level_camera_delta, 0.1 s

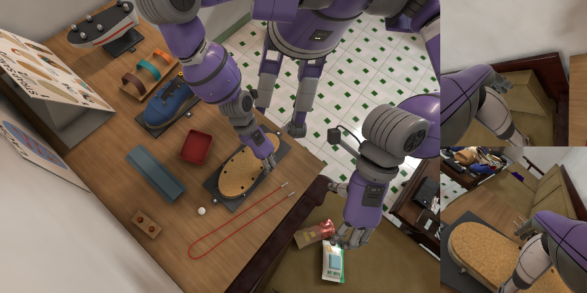R 153 764 293, -1 100 -2, 74 -1 -67, 96, tips 15 -12 123, 21 106 124, 4 106 126, -12 107 122. L 272 554 81, 0 100 0, 8 0 100, 96, tips 15 12 123, 21 -106 124, 4 -106 125, -13 -107 122. Base. Camera 814, 4 92 38, 100 -5 0

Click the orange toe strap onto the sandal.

R493470505500500500500t500499501i500500500m500500500r500500500 L500500500 B500500500
